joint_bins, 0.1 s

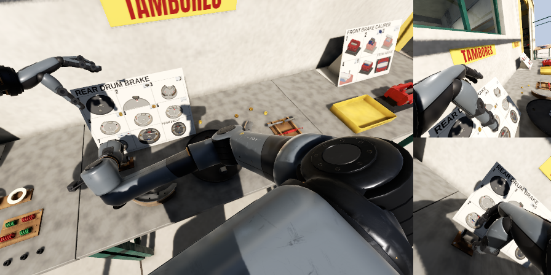R joints 48 14 -79 85 -5 -86 100, 570 81 98, 29 -5 -96, 94 -20 29, 44, tips 17 17 124, 26 77 125, 6 77 124, -13 41 67. L joints 53 48 -33 90 110 -53 -13, 640 36 359, -12 -62 -78, -60 67 -44, 96, tips 17 13 122, 29 -106 123, 6 -107 125, -18 -107 121. Torso joints 767. Camera 113 -38 672, 51 -31 -81, -52 -85 0

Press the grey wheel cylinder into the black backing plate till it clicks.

128 128 127 124 128 132 129 122 128 128 128 128 128 128 128 128 128 128 128 128 128 128 128 128 128 128 128 255 128 128 128 128 128 128 128 128 128 128 128 128 128
